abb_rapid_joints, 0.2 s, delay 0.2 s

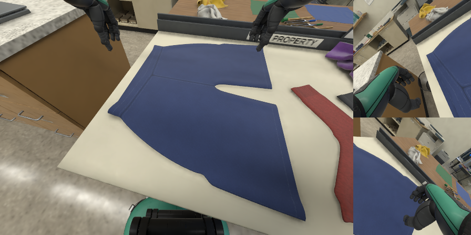R joints 112 57 -70 97 68 -82 41, 656 -259 879, -2 1 -100, 100 -4 -2, 47, tips 15 17 124, 21 79 125, 4 79 125, -12 80 122, -27 82 110. L joints 112 51 -71 98 68 -83 43, 654 206 881, -2 0 -100, -100 3 2, 47, tips 15 -17 124, 21 -79 125, 4 -79 125, -12 -80 122, -27 -82 110. Torso joints 73. Base. Head 0 35. Camera 248 0 1070, 53 0 -85, 0 -100 0
T_ROB_R: MoveAbsJ [111.6,56.8,-70.1,97.3,68.5,-82.1,40.9], vmax, fine, tool0;
T_ROB_R: g_MoveTo 46.5;
T_ROB_R: Set_thumb [15.5,17.5,124.3];
T_ROB_R: Set_index [20.9,79.1,125.5];
T_ROB_R: Set_middle [4.1,78.8,125.2];
T_ROB_R: Set_ring [-12.4,80.1,121.7];
T_ROB_R: Set_little [-27.1,81.6,109.8];
T_ROB_L: MoveAbsJ [112.4,51.5,-70.7,98.3,67.9,-82.6,42.7], vmax, fine, tool0;
T_ROB_L: g_MoveTo 46.9;
T_ROB_L: Set_thumb [15.3,-17.0,124.3];
T_ROB_L: Set_index [20.9,-79.2,125.5];
T_ROB_L: Set_middle [4.1,-78.7,125.1];
T_ROB_L: Set_ring [-12.4,-80.2,121.6];
T_ROB_L: Set_little [-27.1,-81.6,109.8];
Set_torso [72.8];
Set_base [0.0,0.0,0.0];
Set_head [0.0,35.5];

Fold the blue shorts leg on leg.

T_ROB_R: MoveAbsJ [110.4,51.9,-70.6,83.5,65.3,-78.0,35.8], vmax, fine, tool0;
T_ROB_R: g_MoveTo 49.9;
T_ROB_R: Set_thumb [15.5,14.5,124.3];
T_ROB_R: Set_index [20.9,79.1,125.2];
T_ROB_R: Set_middle [4.1,78.9,125.5];
T_ROB_R: Set_ring [-12.4,79.9,121.7];
T_ROB_R: Set_little [-27.1,81.6,108.8];
T_ROB_L: MoveAbsJ [111.4,40.0,-72.1,86.0,64.8,-78.3,38.8], vmax, fine, tool0;
T_ROB_L: g_MoveTo 50.5;
T_ROB_L: Set_thumb [15.3,-14.0,124.3];
T_ROB_L: Set_index [20.9,-79.1,125.2];
T_ROB_L: Set_middle [4.1,-79.7,125.1];
T_ROB_L: Set_little [-27.1,-81.6,108.8];
Set_base [0.2,0.0,0.0];
